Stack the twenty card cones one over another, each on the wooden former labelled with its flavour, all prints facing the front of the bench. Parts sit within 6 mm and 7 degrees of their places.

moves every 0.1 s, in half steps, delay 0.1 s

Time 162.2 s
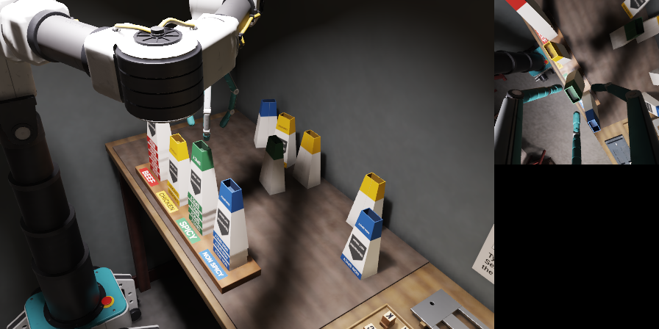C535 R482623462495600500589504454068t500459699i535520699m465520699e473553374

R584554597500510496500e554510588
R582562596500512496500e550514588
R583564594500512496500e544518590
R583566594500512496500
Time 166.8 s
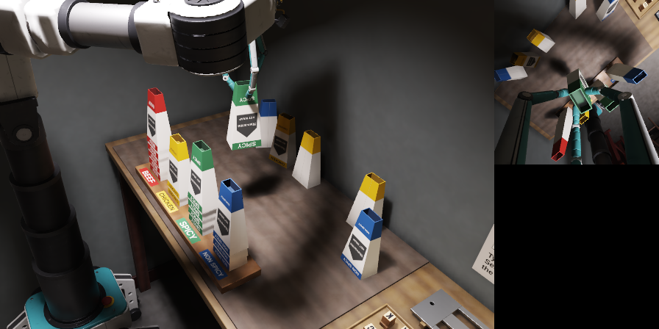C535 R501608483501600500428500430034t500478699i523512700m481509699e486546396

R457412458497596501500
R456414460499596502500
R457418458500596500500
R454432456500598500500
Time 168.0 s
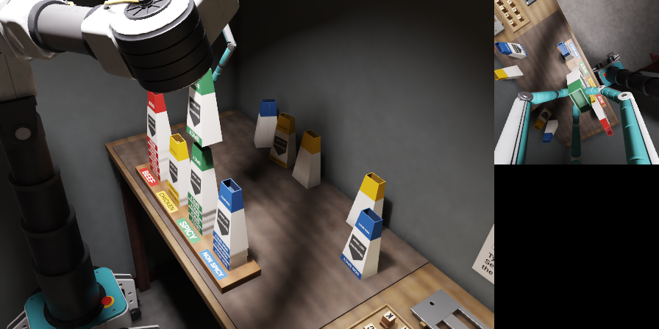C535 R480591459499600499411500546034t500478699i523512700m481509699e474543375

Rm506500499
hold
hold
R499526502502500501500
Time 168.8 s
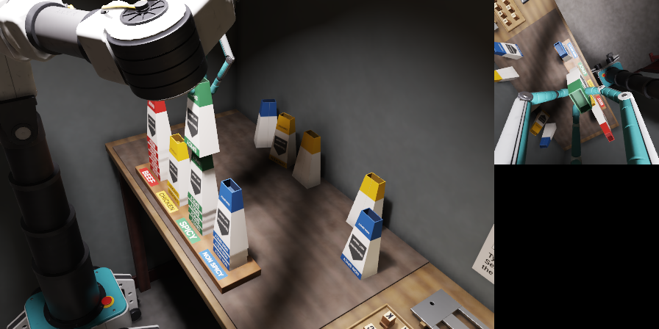C535 R479599458498600499411498545034t500478699i523512700m481509699e473545373

R497642501502498501500
R496628500
R496610500
R496580500m505500499
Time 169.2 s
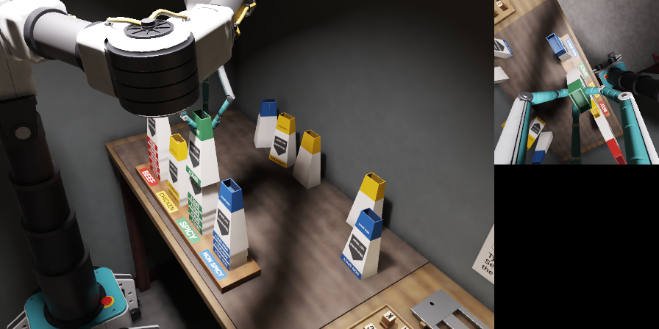C535 R479621458497600499411498545033t500478699i523512700m481509699e472550371

R495554501
R496530502
hold
hold
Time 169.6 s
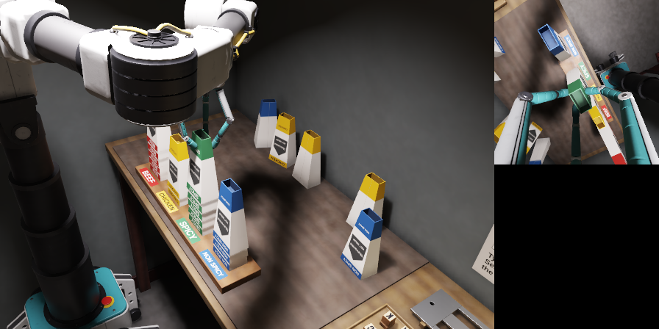C535 R479632458497600499410497544033t500478699i523512700m481509699e471553371

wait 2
Rt500501500i496497499m503500499
R497500501t500501500i500500501m500500501
Rt500499500i501501500m499501500
Rt500498500i501501500m498501500
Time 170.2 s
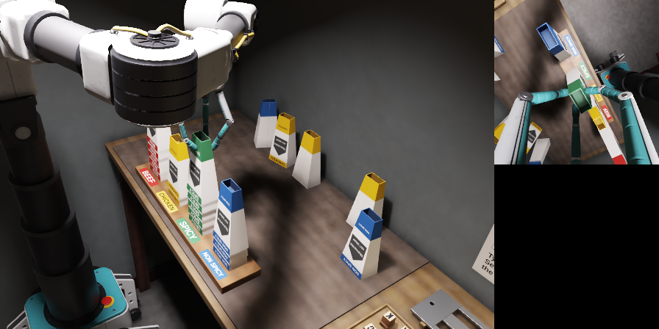C535 R479633458497600500410497544034t500478699i524513700m481509699e471553371

R497496501t500497500i501501499m498502499
R497490501t500497500i502501500m497502500
R497466501t500491500i506504499m491506500
R497442501t500486501i511507500m487509501
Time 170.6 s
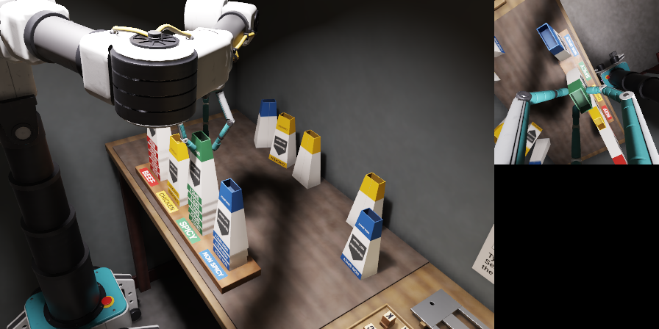C535 R479632458497600500410497544040t500474699i526514700m478511699e471553371

R496416502t500487501i509506500m488508501
R498404503i505503500m493505500
R517420517m497502500e509478512
R539450535e524482531
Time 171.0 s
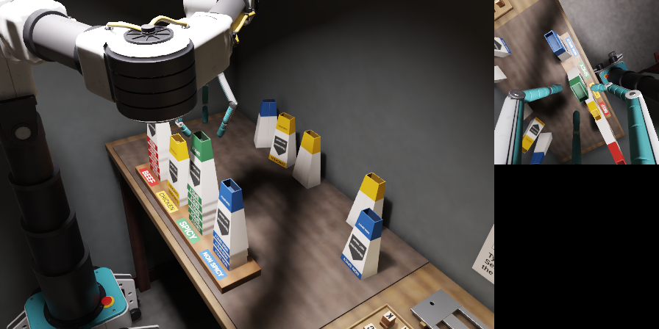C535 R479622458497600500410497544067t500460700i535520700m466519700e471551371

R568488557499500497500e537484550
R587516573501502494500e543494561
R599536580502502492500
R599548583505502491500
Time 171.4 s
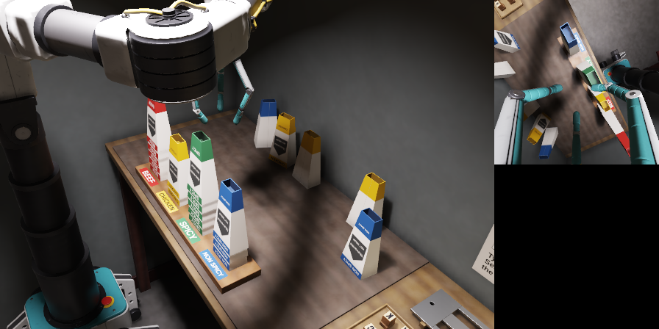C535 R488618465498600500411498545068t500460700i535520699m465520700e477548378

R599556583505502491500
R599562583505502491500
R602562582506502490500
R601562581506502490500
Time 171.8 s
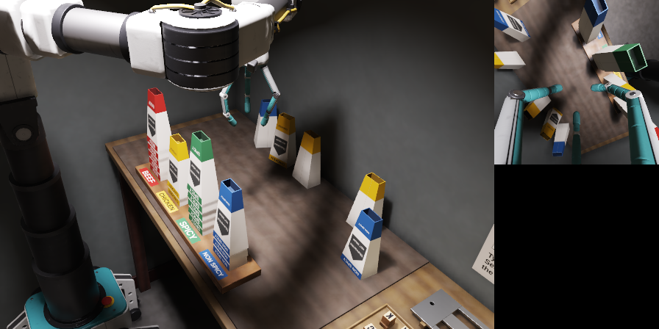C535 R507627480502600502411500546068t500460700i535520699m465520700e484550391

R601562581506502490500
R599562583506502490500
R599562583506502490500e526526593
R599560583506502490500
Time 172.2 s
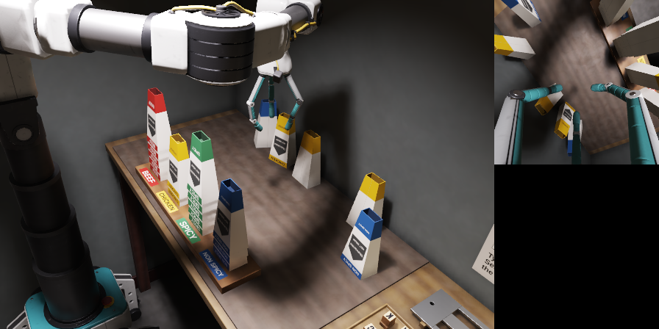C535 R521636491505600504412503547068t500460700i535520699m465520700e489554404

R599560583506502490500
R599560583504502489500
R599554583
R595546578502500492500
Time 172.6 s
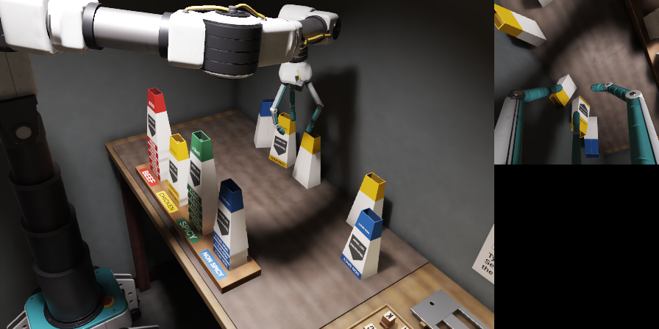C535 R540647506510599507412506548068t500460700i535520699m465520700e492559420

R581534567503500495500
R560522552
R537510532
hold
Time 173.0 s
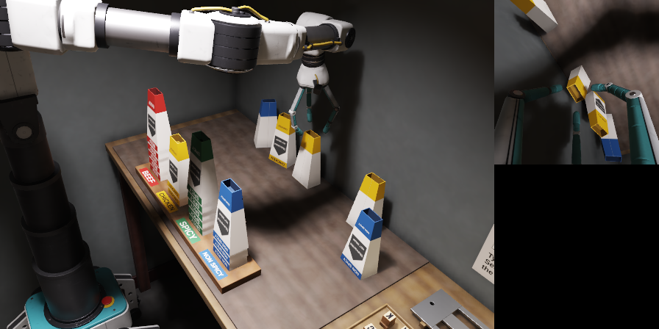C535 R553653517512599508412507548068t500460700i535520699m465520700e493564438

hold
hold
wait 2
R496530502t500506500i495497500m505497500
R496558502501500498500t500512500i490494500m510495500
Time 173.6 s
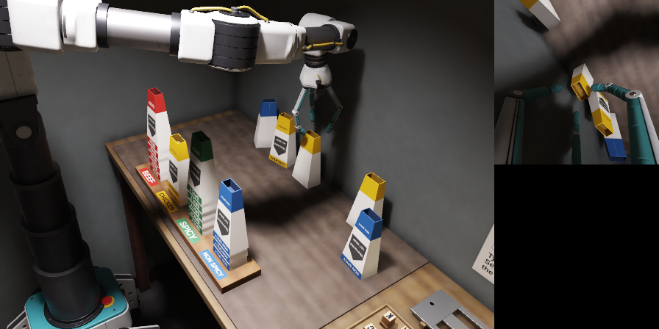C535 R554654518513599509412507548068t500460700i535520699m465520700e492565441

R496570502t500512500i490494500m511494500
R497556501t500512500i490494500m511494500
R498532499t500506500i496498500m505497500
Rt500504500i496498500m504498500
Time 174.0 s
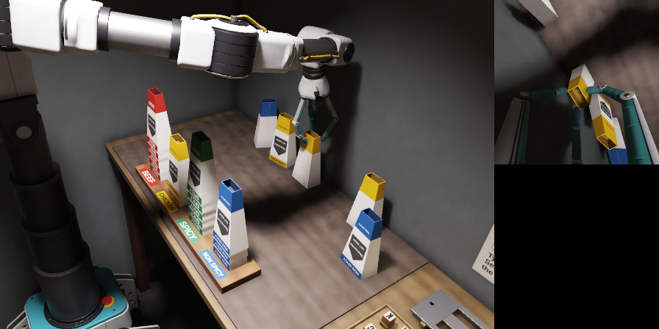C535 R555663518513599509412507548043t500473700i525514700m476514700e491569443

Rt500503499i496498499m503498499
Rt500505498i492495498m507496498
hold
R495494501t500505499i491494498m506498499
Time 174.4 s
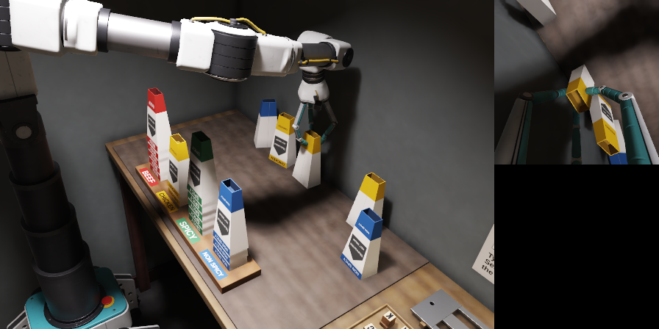C535 R555665518513599509413507548036t500477699i523513699m480511699e491570443

R485472498i492495498m505500499
R472446492498496499500t500503500i494496499m503502500
R448418483498480499500
R423406473500462500500i494495498
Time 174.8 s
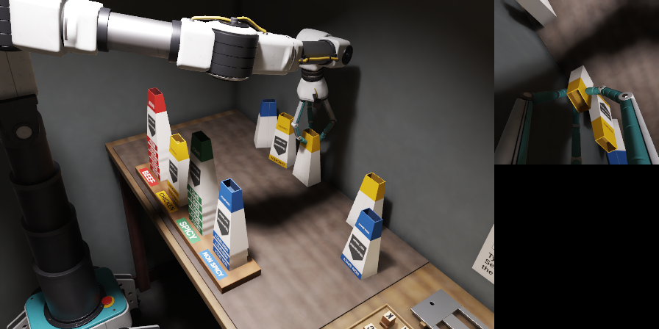C535 R553662518513599509412508548034t500478699i523514700m481510699e492569441

R412406468499440502500t500503499i493496498m503498499
R408416466499422502500
R411424470499410502500t500504499i492495498m504498499e496466421
R413428471499406502500i492494498m506499499
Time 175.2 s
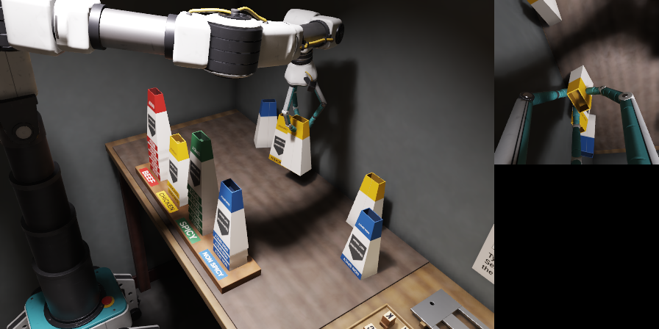C535 R542648513511599512403508523034t500479699i523514700m481510699e493561427

R414430472498404503500
R414432472496404502500t500503499i493495498m504500499
R416432473497404501500t500502499i494496498m503501499
R416432473497404501500
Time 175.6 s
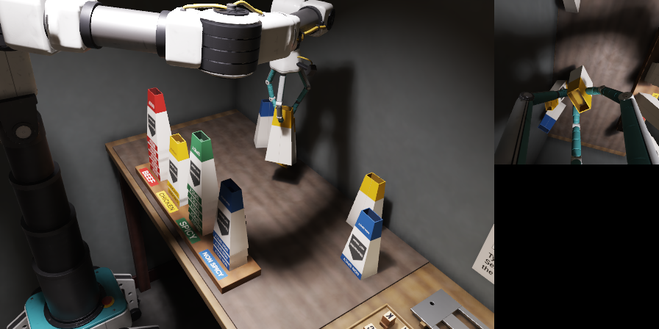C535 R528638509504599514404508472033t500479699i523514700m482509699e492557416

R416430473497404501500i493495498
R416432473497404501500
R416432473497404501500
R417432476497406501500
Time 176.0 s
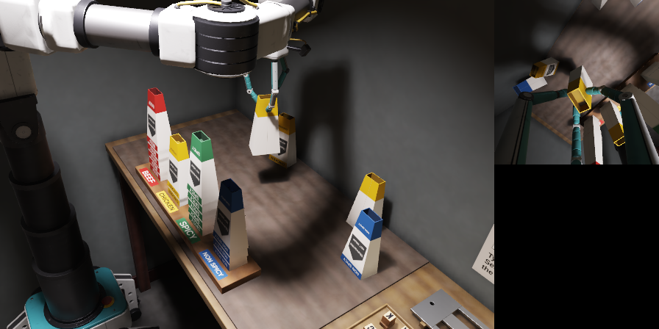C535 R515627504497599513431507428034t500479699i523514700m482510699e491553410

R415432475497406501500
R415432475498404499500e494474483
R415432475498404499500
R415432475498404499500
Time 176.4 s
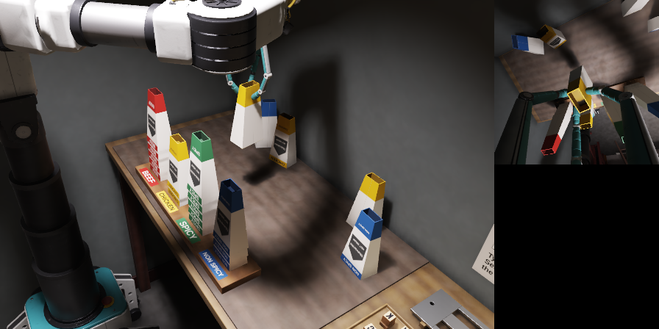C535 R502617500491599509475506403034t500479699i523514700m482510699e490550407

R415432475498404499500
R415432475498404499500
R415434475498404499500
R412438475498404499500
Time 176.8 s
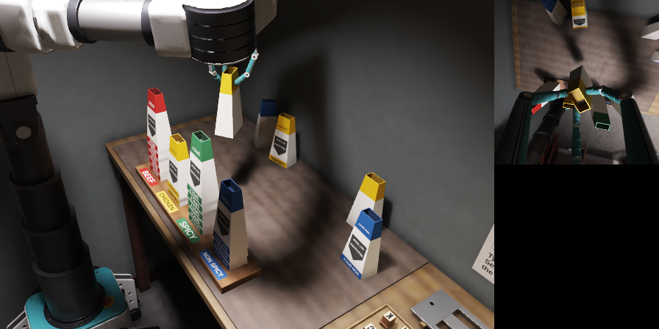C535 R489607496490599503527506404034t500479699i523514700m482510699e489546406

R409448473498404499500e498482499
R404464473500408500500e497484493
R397494469499420502500
R394524467499436502500
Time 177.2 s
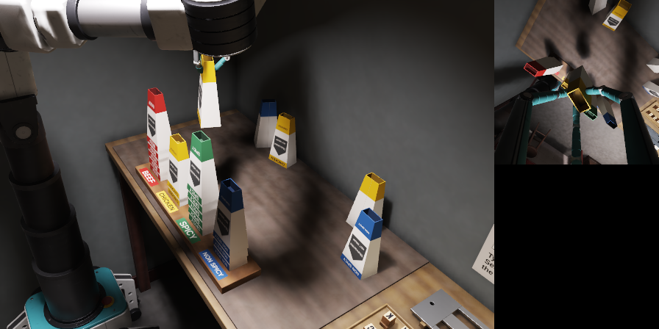C535 R475598491491600498571505430034t500479699i523514700m482510699e489543407

R405540468499458502500
R424540475
R451528485
hold
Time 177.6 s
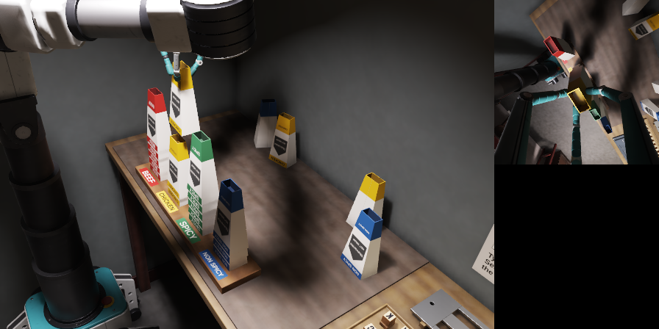C535 R462602487492600495587505452034t500479699i523514700m482510699e489544406

hold
R495500501500500500500
hold
hold
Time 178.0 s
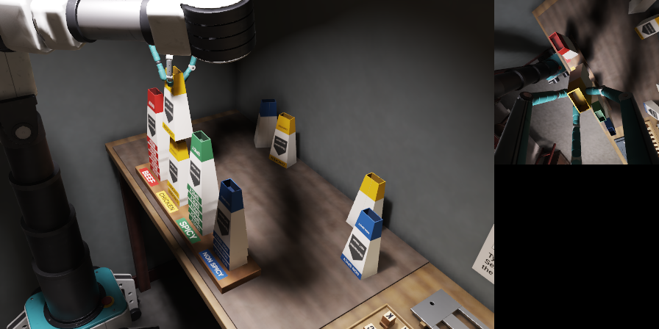C535 R458605485491599495588505453034t500479699i523514700m482510699e489545406

R496526500
R494556499498498499500
R495596497
R494620499e495546485
R496638500
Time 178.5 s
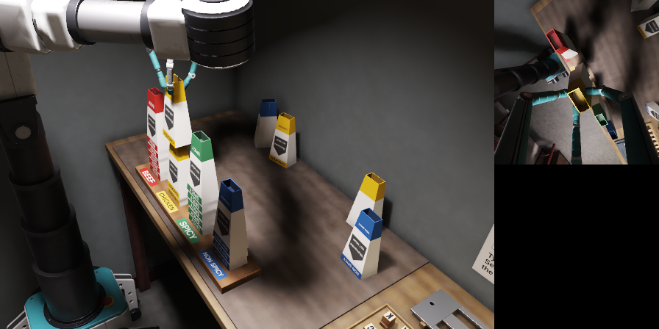C535 R458612485491599494589505454034t500479699i523514700m482510699e490549406

R496642500
R496630500501500498500t500502500i492494498m503501500
R496610500i491494497m504501499
R496580500t500503500i490494497m505501499
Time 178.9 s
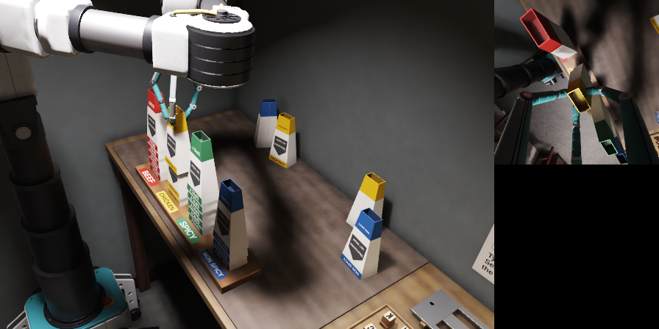C535 R458631485491599493589505454034t500479699i523514700m482510699e489557405

R496554500t500502500i493495498m503502500
R497530501t500503499i493496498m503499499
hold
Rm503499499
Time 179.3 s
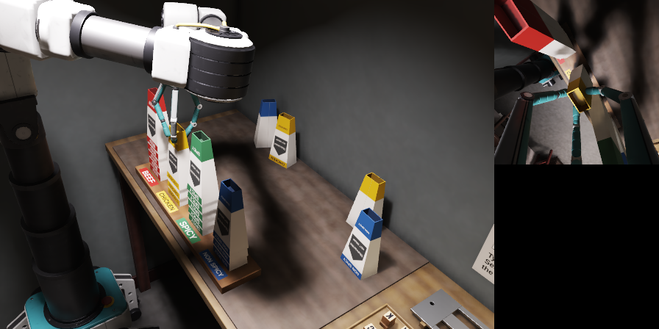C535 R458644484492599494589504454034t500479699i523513700m482510699e489562405

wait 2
Rt500502500i495496499m502500500
R497500501t500501500i498499500m501500500
Rt500499500i501500500m499500500
Rt500499500i501501500m499501500
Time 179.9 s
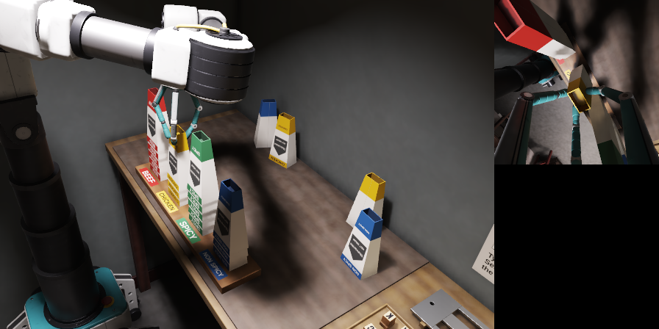C535 R458646485492599494589504454034t500479699i524514700m481509699e489563405

R497496501t500498500i502501500m498501500
R497488501t500497500i502501500m498502500
R497466501t500493500i504502500m494504500
R495438501t500488500i509505499m489507500
R495412501t500485500i511506499m487508500
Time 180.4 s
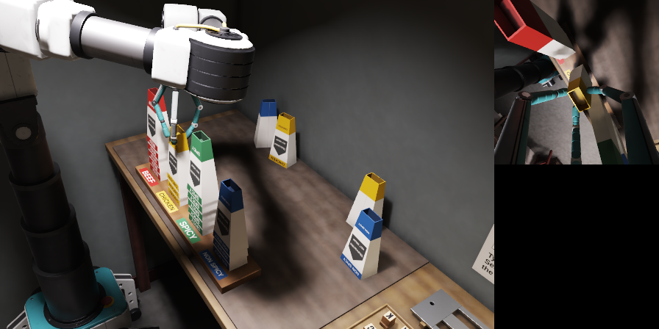C535 R458644484492599494589504454041t500475699i527516700m478511699e489562405

R498400503i507504500m490507501e500456493
R517416515i502501500e502458501
R540446531501498498500
R566478553502496497500
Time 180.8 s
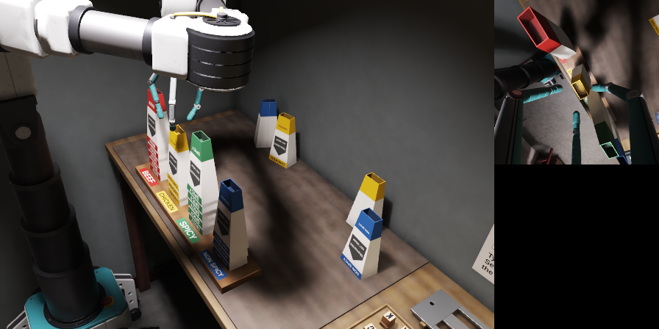C535 R458631485492600494589504454069t500460699i536521699m465520700e489556405

R587502569502494492500
R600518579504492489500
R603530581505490487500
R603536581508490486500
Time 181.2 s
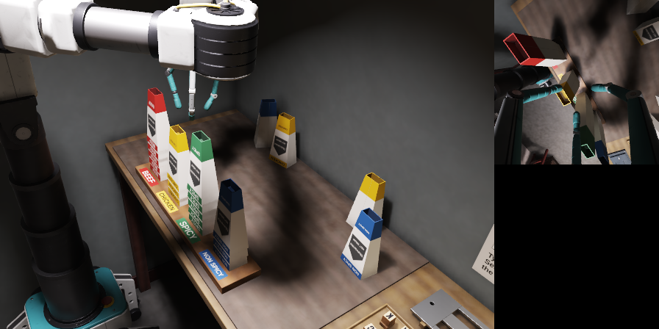C535 R471629494495600495590502457069t500460699i535521699m465520700e491555411

R604540579509490485500
R604542579509488485500e506512548
R604542579509488485500e506508552
R604542579509490485500e504512551
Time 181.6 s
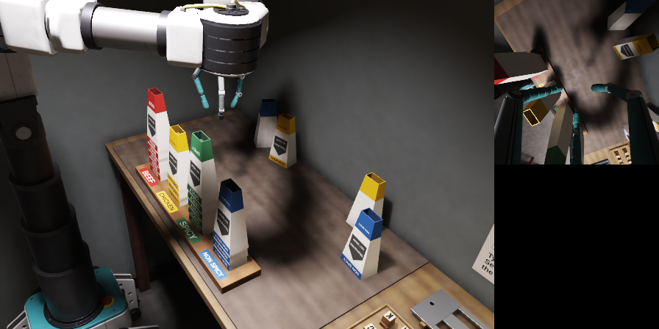C535 R486635505501600498592499461069t500460699i535521699m465520700e492557420

R603542581509490485500
R604540579509490485500
R603540581509488485500
R604540579509490485500
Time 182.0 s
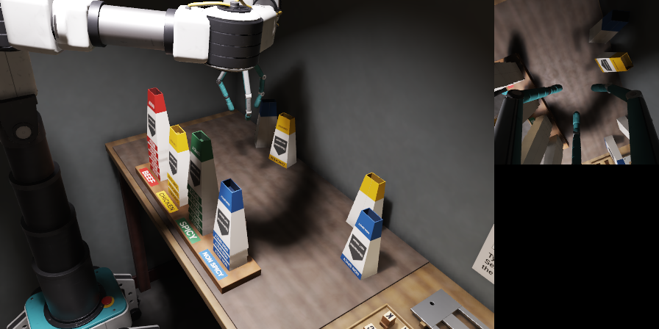C535 R503642518508600503594493466069t500460699i535521699m465520700e493559430

R604540579510490487500
R603538578509492489500
R597532575508492491500
R581526563
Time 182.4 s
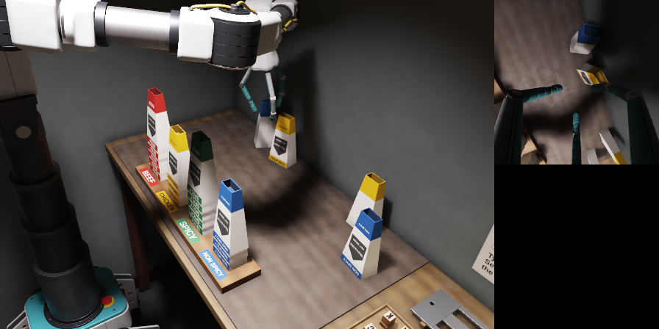C535 R522649533515599508595488472069t500460699i535521699m465520700e492563441

R562516549
R536508529
hold
hold
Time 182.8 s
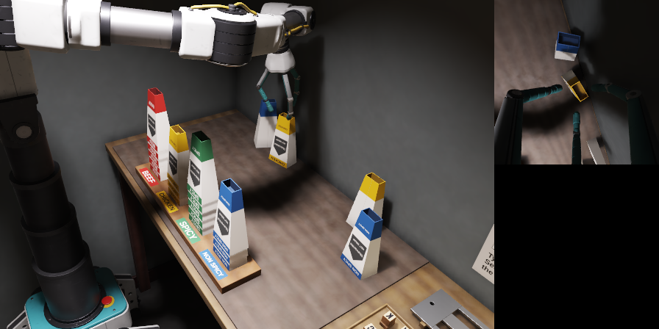C535 R533653541516598511596487474069t500460699i535521699m465520700e491566451

hold
hold
R497532501501502498500t500502500i498499500m503498499
R497562501t500508500i493496500m508496499
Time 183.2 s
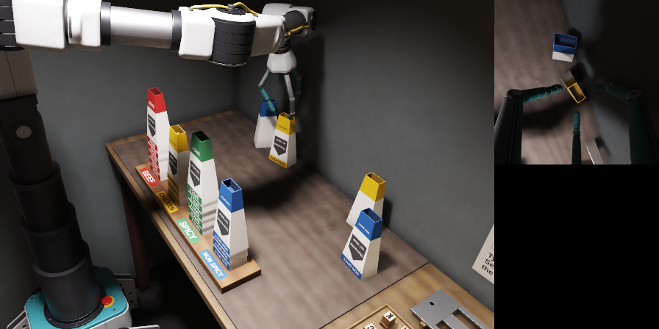C535 R535653542517598511595486474069t500460699i535521699m465520700e490566452

R497574501t500511500i490494500m511494499
R497558501t500511500i490494500m510494500
R497534501t500511500i490494500m509495500
Rt500503499i496497499m504498499
